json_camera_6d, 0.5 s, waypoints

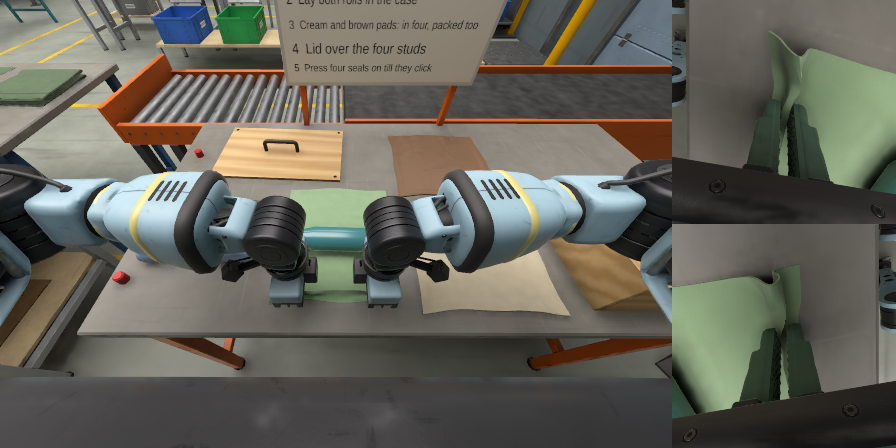R 75 137 479, 1 61 79, 0 79 -61, 8. L -76 136 481, 1 61 80, 0 -80 61, 8. Base. Head 0 53. Camera 479, 0 -60 -80
{"right": {"position": [0.075, 0.137, 0.479], "rotation": [1.000, -0.002, -0.005, -0.001, 0.790, -0.613], "gripper": 0.008}, "left": {"position": [-0.076, 0.136, 0.481], "rotation": [-1.000, 0.007, 0.005, -0.002, -0.795, 0.607], "gripper": 0.008}, "base": [0.000, 0.000, 0.000], "head": [0.001, 0.925]}

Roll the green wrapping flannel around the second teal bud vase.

{"right": {"position": [0.076, 0.135, 0.484], "rotation": [1.000, -0.007, -0.009, 0.000, 0.787, -0.617], "gripper": 0.000}, "left": {"position": [-0.076, 0.133, 0.485], "rotation": [-1.000, 0.003, 0.004, -0.001, -0.795, 0.607], "gripper": 0.005}, "base": [0.000, 0.000, 0.000], "head": [0.001, 0.925]}
